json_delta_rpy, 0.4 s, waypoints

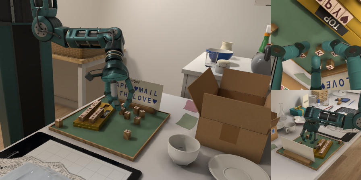R 420 89 67, 23 3 -97, -55 83 -11, 25, tips 0 -21 152, 19 11 153, -18 10 152. Base. Camera 923 -443 399, -60 72 -35, 75 65 8

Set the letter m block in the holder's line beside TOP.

{"arm": {"position": {"x": 46.8, "y": 19.0, "z": 0.3}, "rotation": {"roll": 15.0, "pitch": -2.6, "yaw": -36.3}, "thumb": {"thumb_x": 0.0, "thumb_y": -0.1, "thumb_z": 0.0}, "index": {"index_x": -0.6, "index_y": 0.3, "index_z": -0.1}, "middle": {"middle_x": -0.5, "middle_y": 0.1, "middle_z": 0.2}}, "base": {"forward": -0.2, "left": 0.0, "turn_left": 0.0}}
